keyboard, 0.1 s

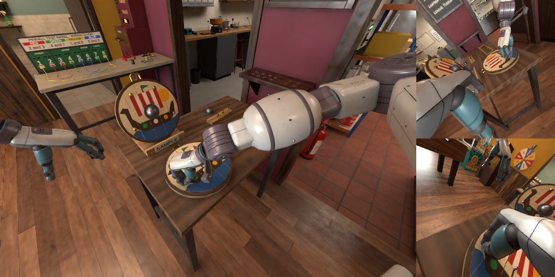R -87 516 353, -1 100 2, -94 -2 35, 0, tips 21 56 151, 28 68 155, 6 60 152. L -439 412 346, 0 100 1, -77 0 -64, 119, tips 21 14 152, 30 -130 154, 6 -130 154. Base. Head -23 41. Camera 1385, 0 65 76, 100 0 0

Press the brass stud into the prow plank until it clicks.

R> r7 thumb 1 1 0
